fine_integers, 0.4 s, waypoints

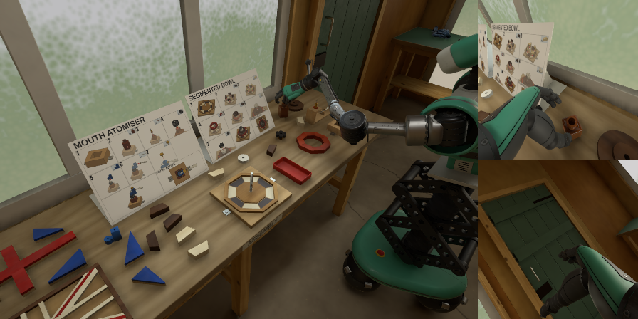R 268 -519 333, 88 46 -6, 45 -81 38, 96, tips 15 -12 123, 21 106 124, 4 106 125, -13 107 122, -28 104 102. L 770 184 113, 41 -27 -87, -54 -84 1, 64, tips 15 -8 124, 24 -86 126, 6 -86 125, -10 -40 66, -22 -39 60. Base. Camera -19 1269 789, 56 -54 -63, -69 -73 1
26810,-51948,33259,-20322,-9514,-21085,9600,1494,-1203,12307,2111,10564,12424,395,10632,12533,-1254,10667,12163,-2813,10436,10223,76958,18367,11286,27893,-8129,7257,6359,1517,-760,12431,2384,-8618,12562,584,-8620,12532,-1010,-4040,6625,-2168,-3937,5990,0,0,0

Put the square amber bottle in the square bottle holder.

26782,-51925,33276,-20312,-9521,-21091,9600,1492,-1200,12307,2113,10562,12425,393,10631,12533,-1256,10666,12164,-2814,10435,10224,78805,16685,5169,27857,-8340,7230,6349,1526,-753,12431,2381,-8633,12562,586,-8607,12530,-1026,-4010,6601,-2143,-3946,5988,1,-5,-1
